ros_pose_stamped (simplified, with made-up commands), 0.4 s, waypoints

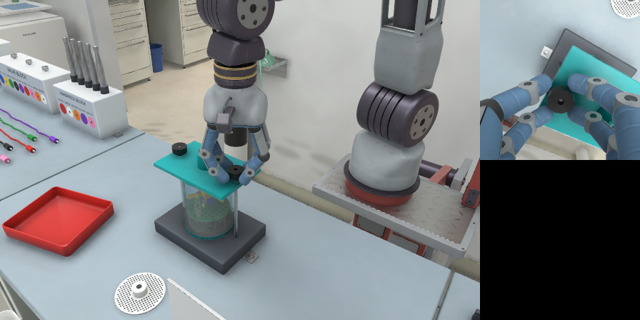R 703 -116 181, -1 0 -100, 52 -86 0, 15, tips 18 -15 147, 18 16 147, -18 15 147, -18 -16 147. Base. Camera 1080 207 511, -65 -54 -53, -64 77 0
pose: {position: {x: 0.7033, y: -0.1156, z: 0.1811}, orientation: {x: 0.964, y: 0.268, z: -0.004, w: 0.001}}
gripper: {position: 0.0151}
thumb: {thumb_x: 0.0184, thumb_y: -0.0154, thumb_z: 0.1469}
index: {index_x: 0.0184, index_y: 0.0157, index_z: 0.1466}
middle: {middle_x: -0.0184, middle_y: 0.0155, middle_z: 0.1466}
ring: {ring_x: -0.0184, ring_y: -0.0158, ring_z: 0.1466}
base: {forward: 0.0000, left: 0.0000, turn_left: 0.000}

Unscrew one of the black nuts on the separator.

pose: {position: {x: 0.7034, y: -0.1158, z: 0.1809}, orientation: {x: 0.988, y: -0.153, z: -0.003, w: 0.003}}
gripper: {position: 0.0111}
thumb: {thumb_x: 0.0184, thumb_y: -0.0124, thumb_z: 0.1469}
index: {index_x: 0.0184, index_y: 0.0127, index_z: 0.1466}
middle: {middle_x: -0.0184, middle_y: 0.0125, middle_z: 0.1466}
ring: {ring_x: -0.0184, ring_y: -0.0127, ring_z: 0.1466}
base: {forward: 0.0000, left: 0.0002, turn_left: 0.000}
